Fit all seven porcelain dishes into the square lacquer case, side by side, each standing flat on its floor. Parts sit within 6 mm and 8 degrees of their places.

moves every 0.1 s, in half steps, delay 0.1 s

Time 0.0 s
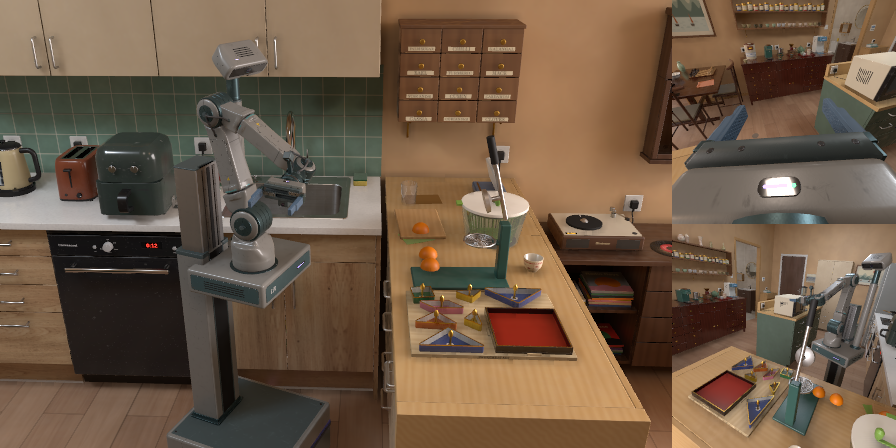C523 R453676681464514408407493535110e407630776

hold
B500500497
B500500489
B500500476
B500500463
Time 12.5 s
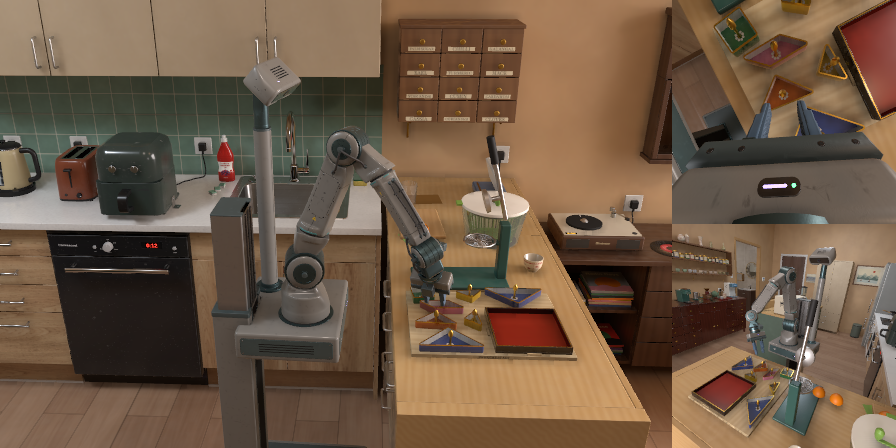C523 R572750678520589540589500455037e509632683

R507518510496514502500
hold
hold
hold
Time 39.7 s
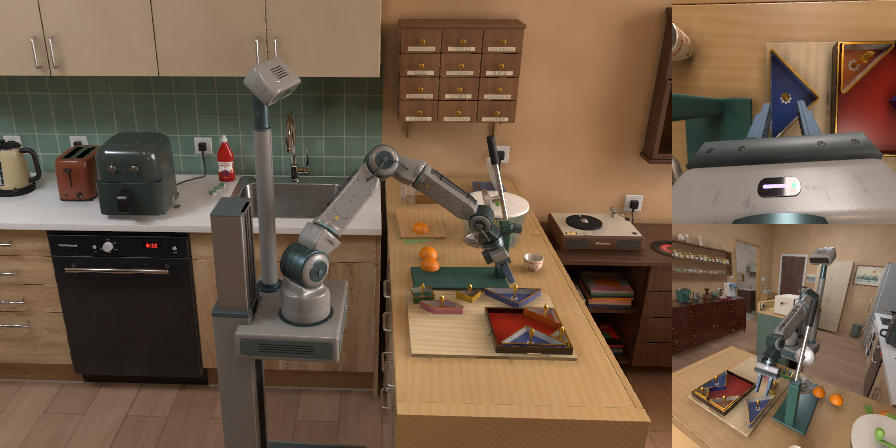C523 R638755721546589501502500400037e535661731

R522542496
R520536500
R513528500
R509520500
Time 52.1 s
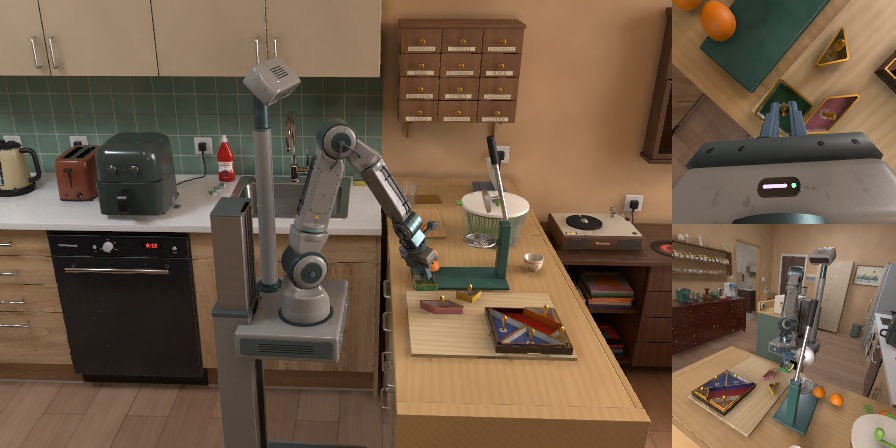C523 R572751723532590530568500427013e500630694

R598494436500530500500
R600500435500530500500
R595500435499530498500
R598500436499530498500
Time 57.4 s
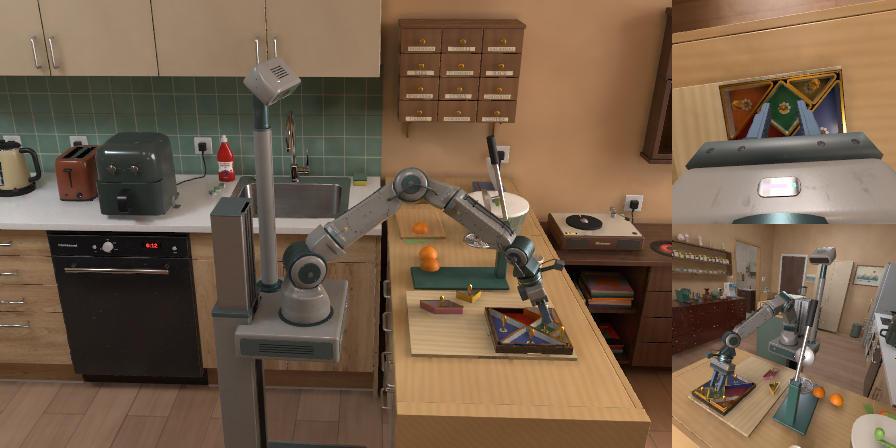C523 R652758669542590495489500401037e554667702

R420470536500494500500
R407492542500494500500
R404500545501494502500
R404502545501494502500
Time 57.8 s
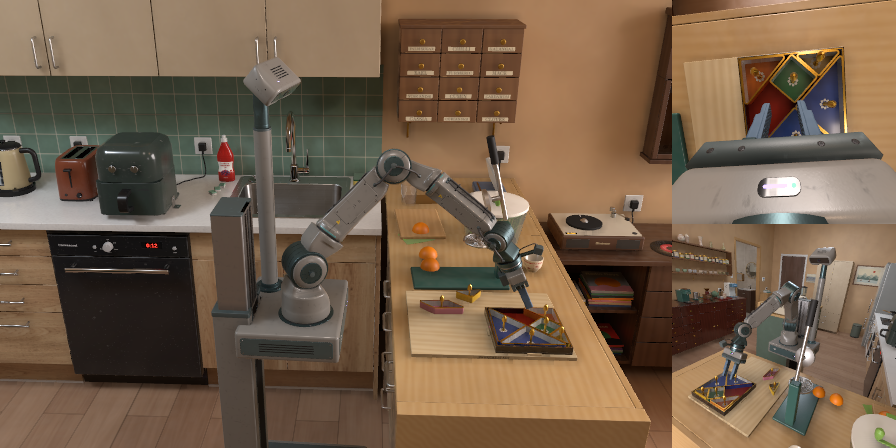C523 R636751676543590497494500400037e540653705

R403502543500492500500
R402502542500492500500
R402502542499494503500
R404502545499494503500
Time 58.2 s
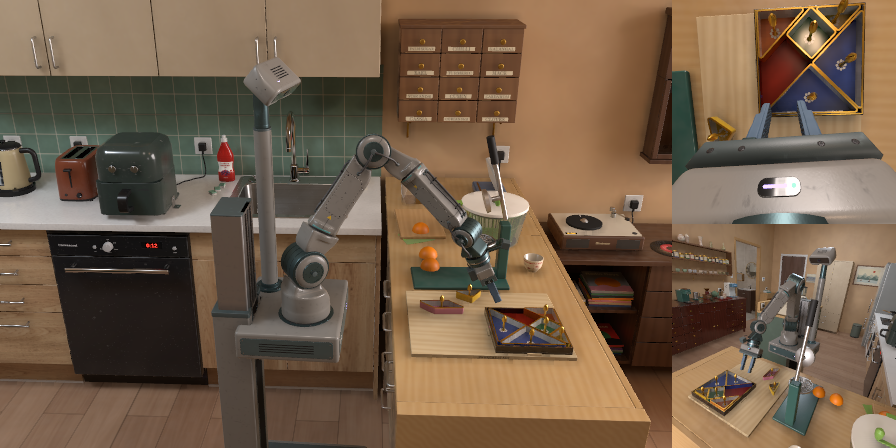C523 R616751686543590500499500400037e525642705

R404502545500494500500
R407502542500494500500
R410502540501494502500
R419504538501494502500
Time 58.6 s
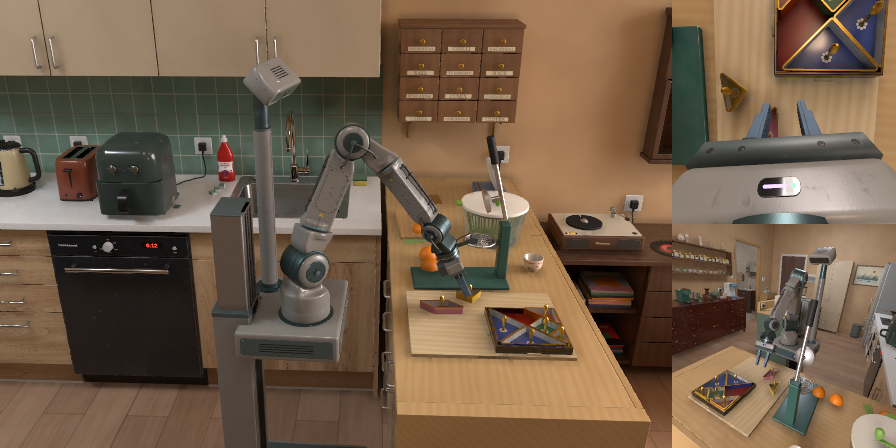C523 R593751696543590502504500400037e507633704

R429504533501494502500
R446508526
R465516519500498500500
R480516514
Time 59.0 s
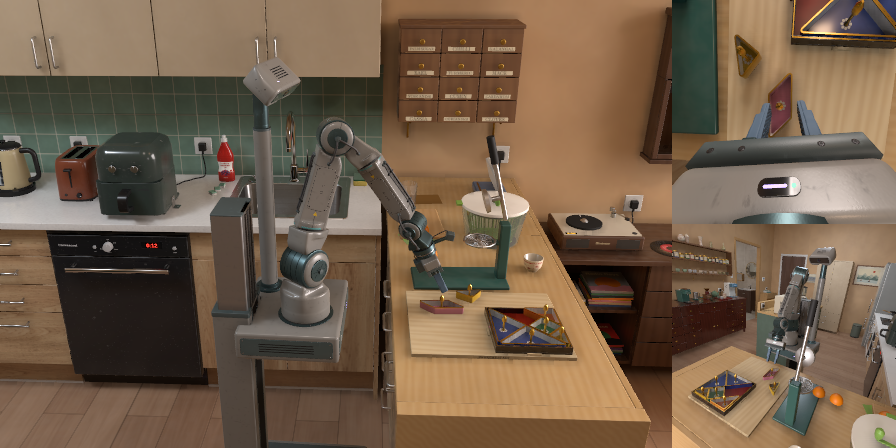C523 R580752702542590503508500400037e500631702

R492510506
hold
hold
hold
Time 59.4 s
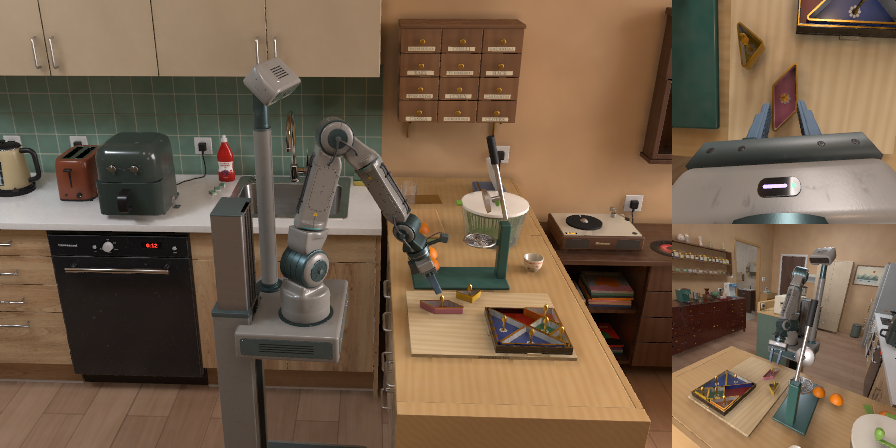C523 R577755704543590503508500400037e500631702

hold
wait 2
R506516499
R513534499
R519542498
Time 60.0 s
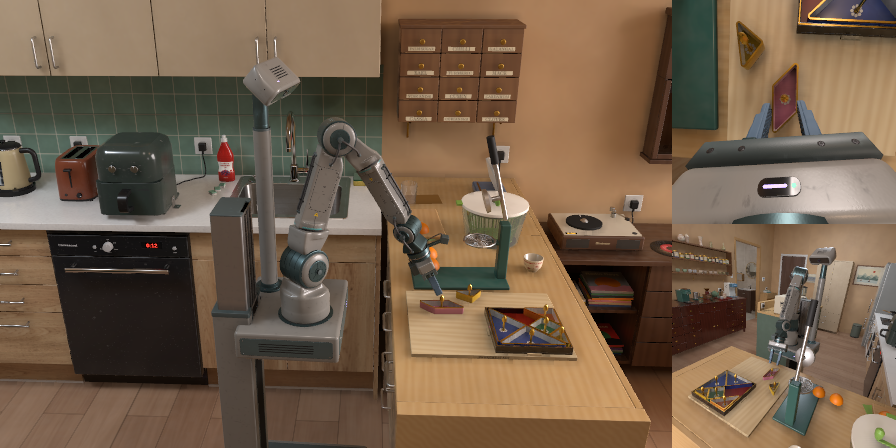C523 R578757704543590503508500400037e502631701

R518538500
R514528502
R510520502
hold
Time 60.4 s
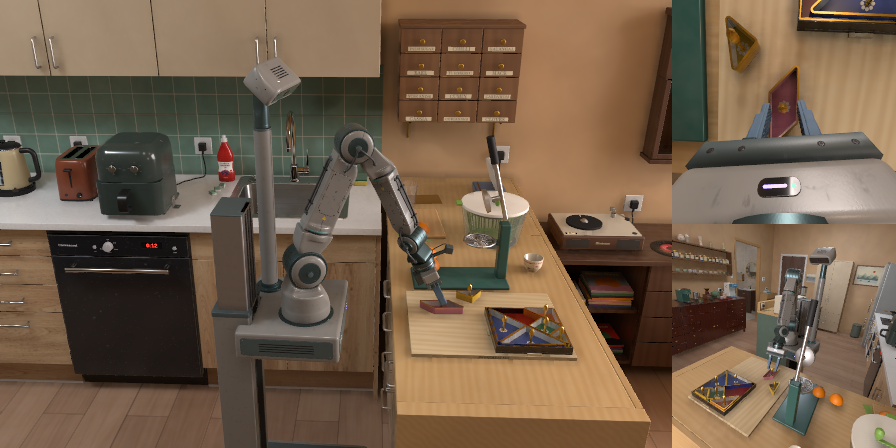C523 R582764704543590503508500400037e513634696

hold
hold
R500500500500500500463
hold
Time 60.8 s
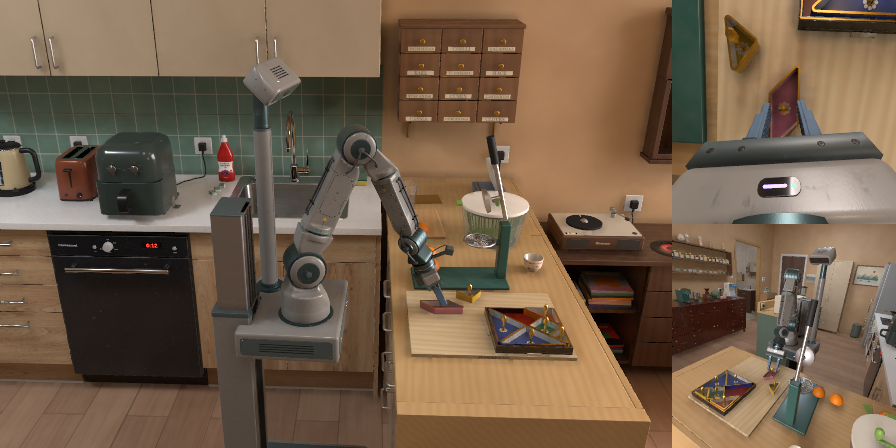C523 R582765704543590503508500400037e515635695

hold
hold
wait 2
R500482500
R500466500
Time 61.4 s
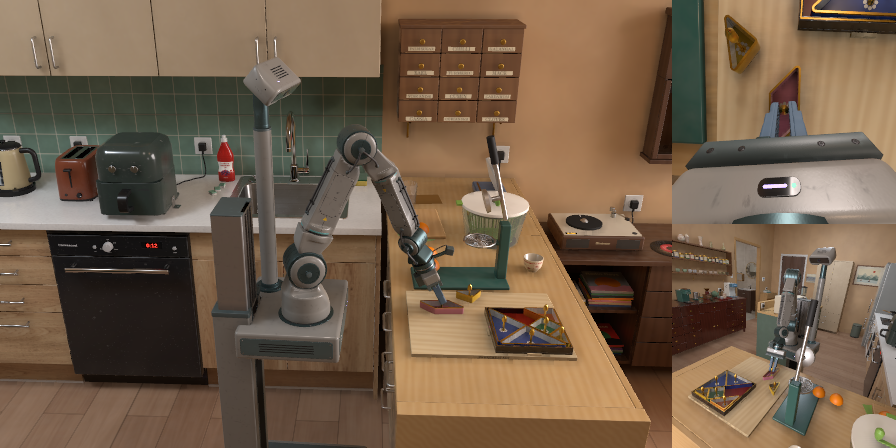C523 R582765704543590503508500400013e515635695

R506454499
R518450496
R525446493
R536452487500502500500
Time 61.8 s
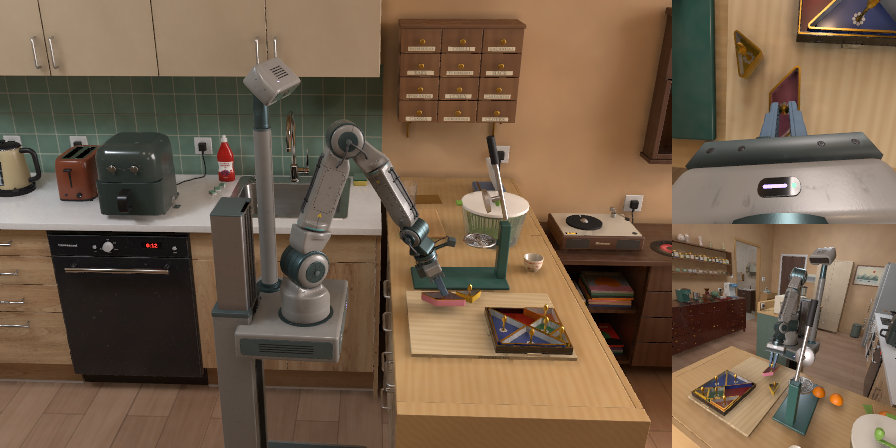C523 R584756704543590504508500400013e506633703

R564462481500504500500
R589476474
R600490473497502499500
R601498470499504498500
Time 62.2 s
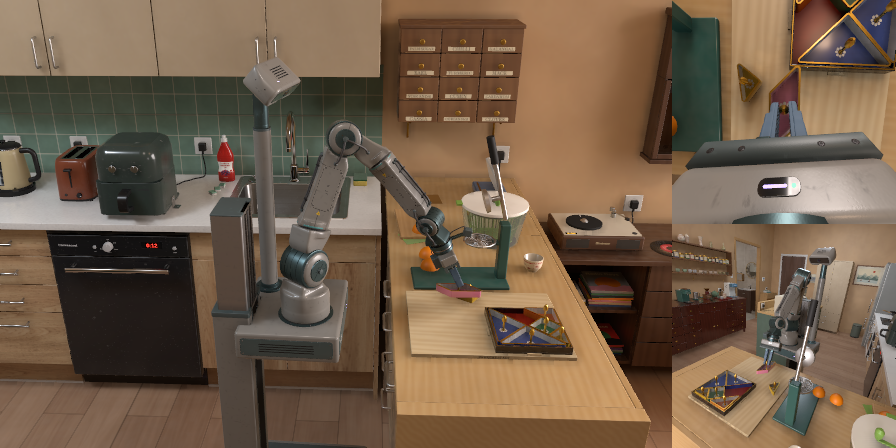C523 R596748701542591503506500400013e508635708

R599500471
R599500471
R594502474499502498500
R584508476
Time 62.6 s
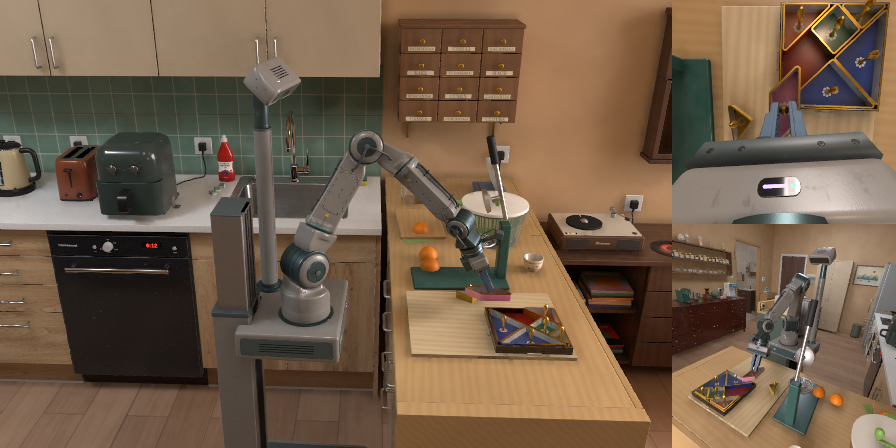C523 R618748694542591502505500400013e524643712

R568516481
R550522485502502499500
R531526490
R514526496
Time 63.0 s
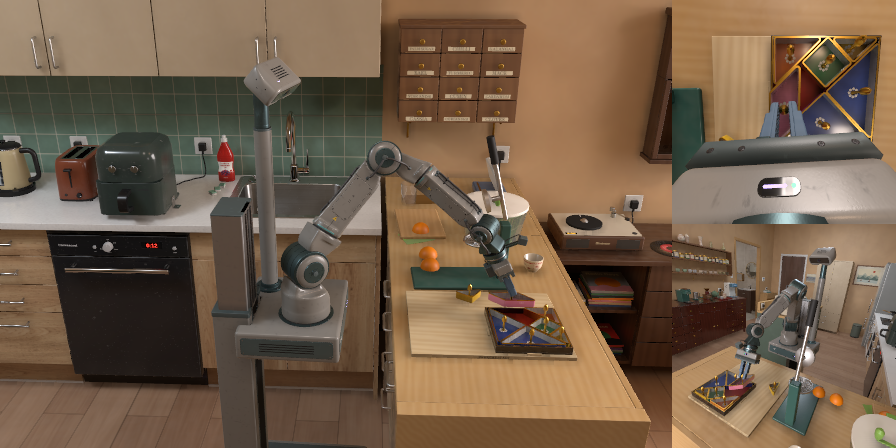C523 R633751690543590501503500400013e536652712

R504518500499500498500
R502508499
hold
hold
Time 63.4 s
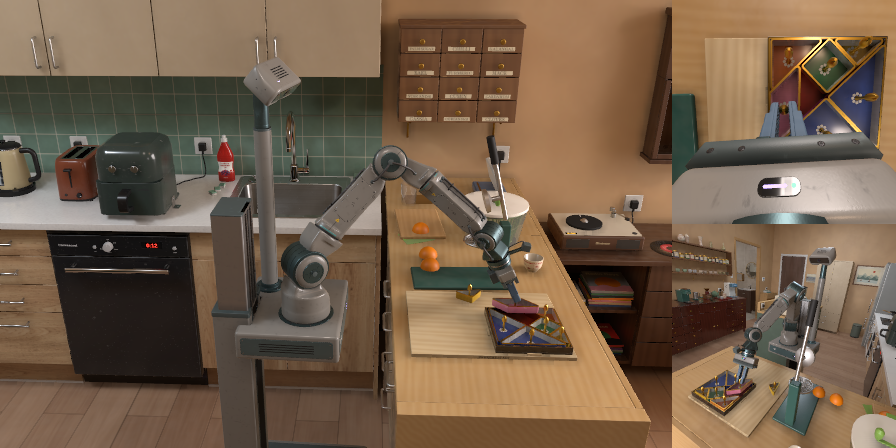C523 R635755689543590501503500400013e540654711

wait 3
R498500501
R498504501501500502500
R498508501
R500510500
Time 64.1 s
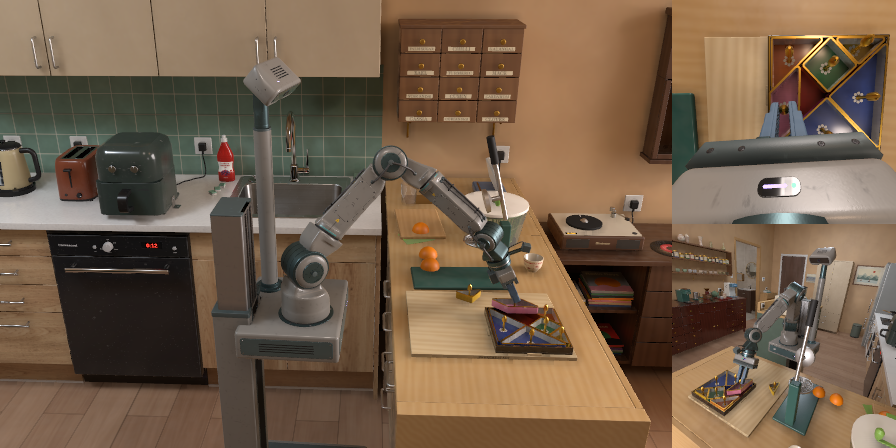C523 R635756690543590501503500400013e540654711

R499510498
R499510498
R500512500
R500512500
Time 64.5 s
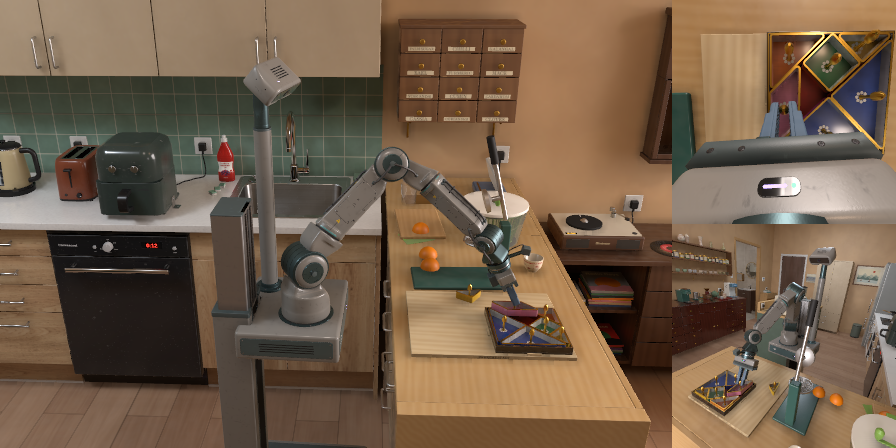C523 R635758690542591501503500400013e541655711

R500510500
R498510501
R499510503
R499510503
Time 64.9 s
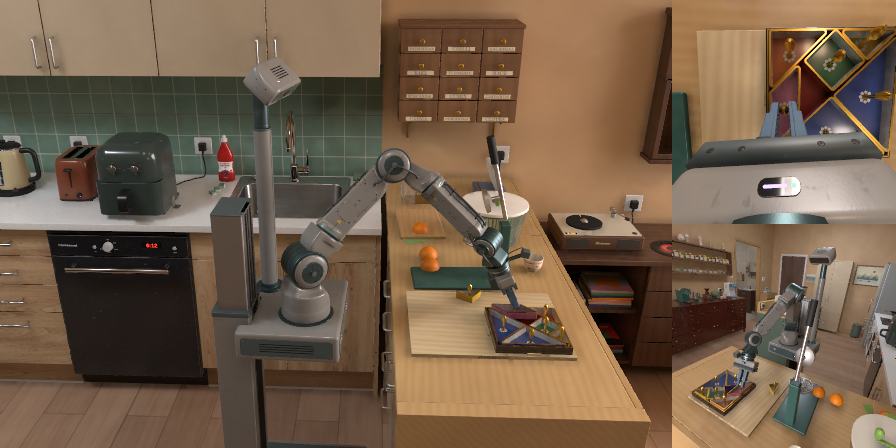C523 R635761690542591501503500400013e542656711

R500510500
R500510500
R500508500
hold
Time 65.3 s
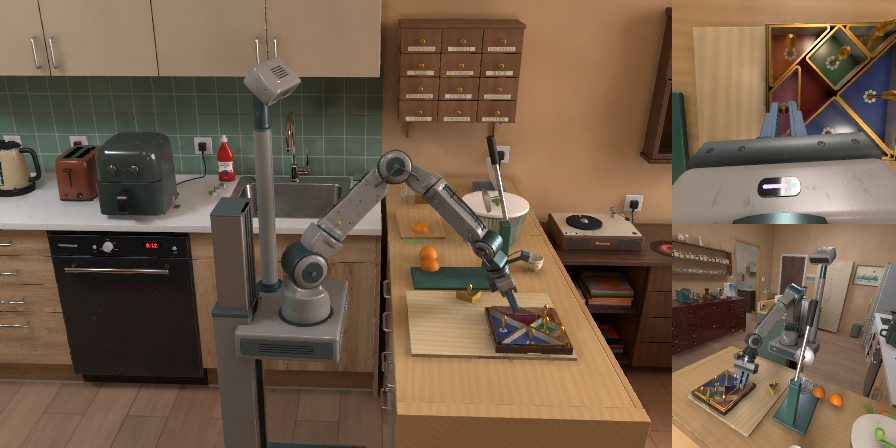C523 R635763690543590501503500400013e543657711

hold
R500500500501500502524
hold
hold
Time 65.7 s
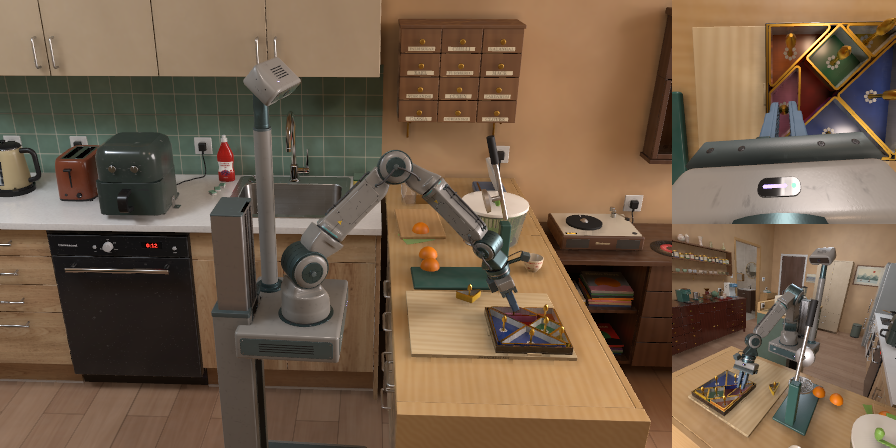C523 R635763690542591501503500400037e543657711

hold
R500496500
R500476500
R495452504
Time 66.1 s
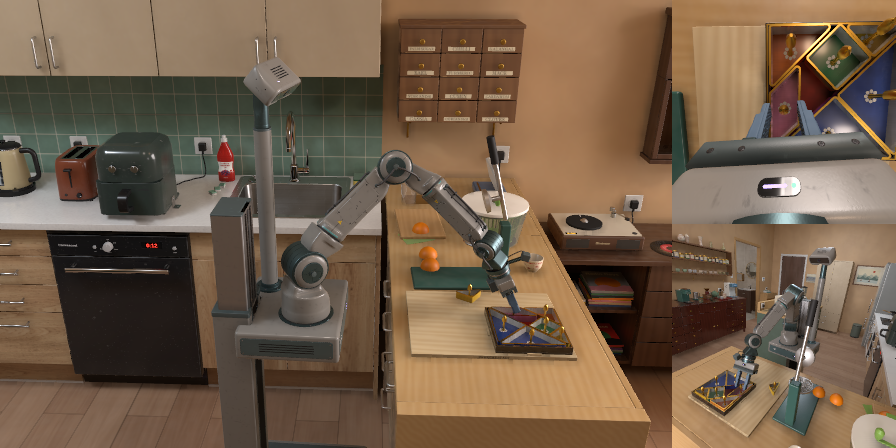C523 R635763690542591501503500400037e543657711

R481438516499498498500
R464442532
R444464551499498498500
R432488563502496499500
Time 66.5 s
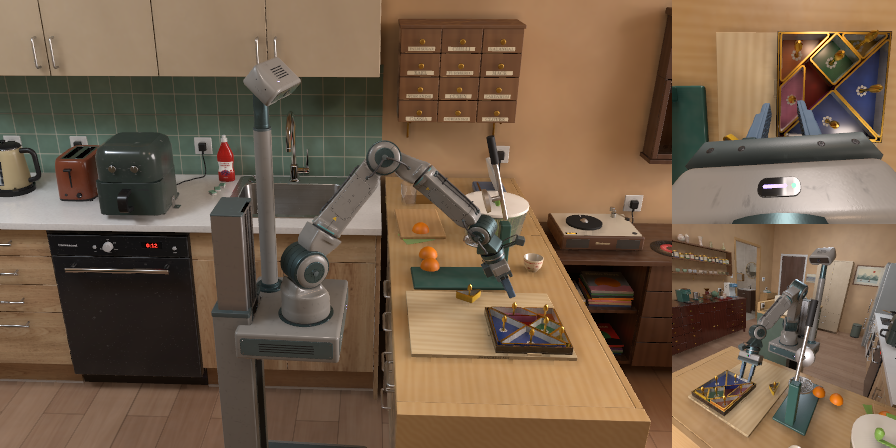C523 R628751697543590502504500400037e532649715

R426500568502496499500
R427504565499496498500
R430506564499496498500
R436506561
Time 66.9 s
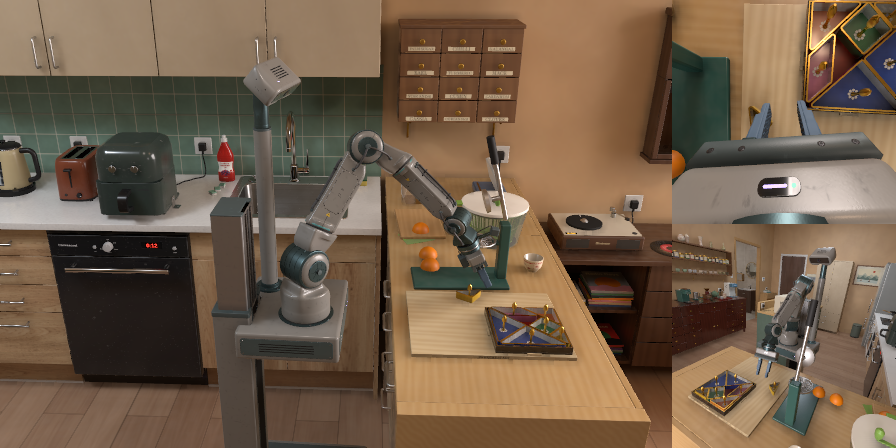C523 R614751709544590503507500400037e522644717

R447508552500498500500
R456510543500498500500
R471514532500498500500
R483516521
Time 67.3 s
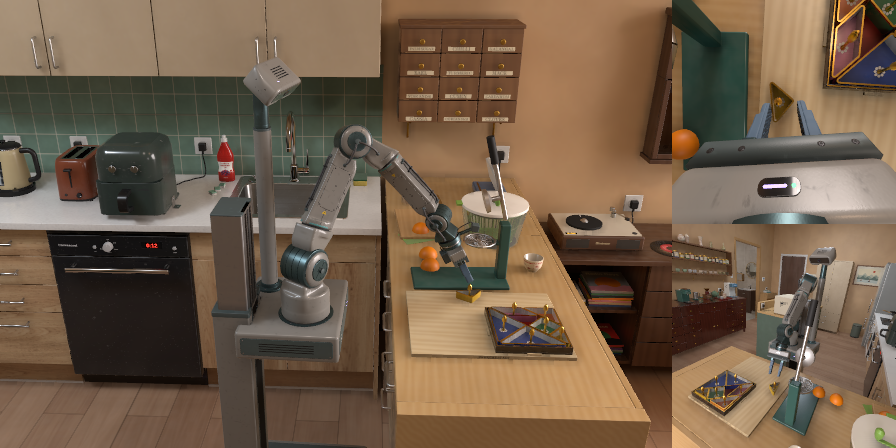C523 R603753720545589504508500400037e513641721

R494512511
hold
hold
hold
hold
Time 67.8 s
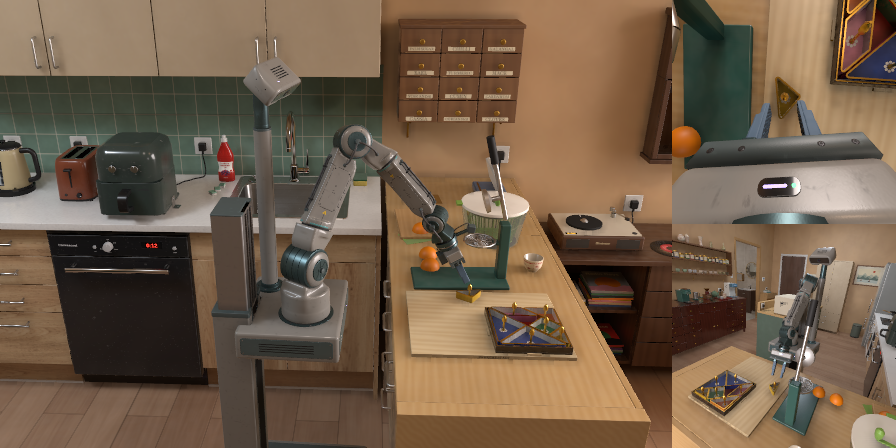C523 R602755722544589504509500400037e513641722

hold
hold
R508516498
R517532499
R522542501
